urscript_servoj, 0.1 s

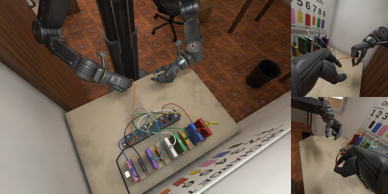R joints -25 33 6 126 64 -64 -17, 335 -202 142, -10 34 -94, 84 53 10, 0, tips 13 33 104, 14 51 106, 5 37 53, -8 36 47, -18 35 43. L joints 17 15 -39 93 83 -60 -3, 378 -87 168, -57 -63 -53, -69 72 -10, 12, tips 12 -22 104, 12 -57 105, 5 -37 62, -8 -34 56, -18 -33 50. Torso joints 935. Base. Camera 671 -340 759, -35 25 -90, 57 82 1
servoj([-0.4281, 0.5688, 0.1132, 2.2066, 1.1135, -1.1178, -0.2964]) # right
rq_move(255) # right
set_thumb([0.013, 0.033, 0.104]) # right
set_index([0.014, 0.051, 0.106]) # right
set_middle([0.005, 0.037, 0.053]) # right
set_ring([-0.008, 0.036, 0.047]) # right
set_little([-0.018, 0.035, 0.043]) # right
servoj([0.3006, 0.2647, -0.6852, 1.6260, 1.4443, -1.0389, -0.0570]) # left
rq_move(216) # left
set_thumb([0.012, -0.022, 0.104]) # left
set_index([0.012, -0.057, 0.105]) # left
set_middle([0.005, -0.037, 0.062]) # left
set_ring([-0.008, -0.034, 0.056]) # left
set_little([-0.018, -0.033, 0.050]) # left
set_torso([0.935])
set_base([0.000, 0.000, 0.0000])

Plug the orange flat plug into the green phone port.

servoj([-0.3347, 0.5473, 0.0372, 2.0990, 1.3189, -1.1381, -0.3982]) # right
set_thumb([0.017, 0.053, 0.095]) # right
set_index([0.017, 0.030, 0.096]) # right
set_ring([-0.008, 0.037, 0.047]) # right
set_thumb([0.013, -0.021, 0.104]) # left
set_index([0.013, -0.057, 0.105]) # left
set_middle([0.005, -0.037, 0.063]) # left
set_base([0.000, 0.000, -0.0003])
